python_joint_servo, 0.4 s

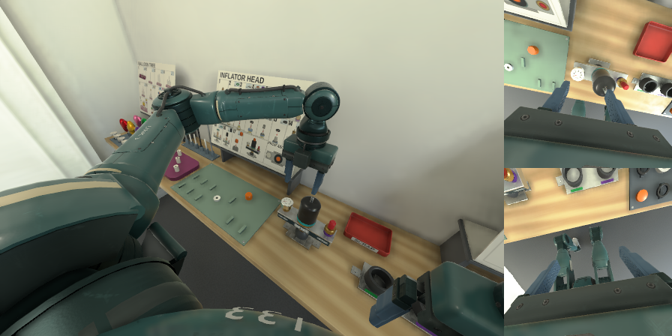R joints 97 34 -72 139 111 -100 108, 243 -99 215, 0 0 -100, 0 -100 0, 110. L joints 99 40 -87 104 99 -96 64, 442 153 195, 0 0 -100, -1 -100 0, 66. Torso joints 318. Base. Camera 98 53 494, 63 49 -60, 61 -79 0
right.servo_j([1.693, 0.586, -1.255, 2.422, 1.930, -1.741, 1.884])
right.gripper.move(0.110)
left.servo_j([1.726, 0.704, -1.526, 1.818, 1.724, -1.679, 1.120])
left.gripper.move(0.066)
torso.move(0.318)
base.move(0.000, 0.000, 0.000)

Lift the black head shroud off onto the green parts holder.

right.servo_j([1.691, 0.585, -1.258, 2.422, 1.927, -1.740, 1.884])
left.servo_j([1.683, 0.608, -1.572, 1.813, 1.679, -1.601, 1.202])
torso.move(0.319)
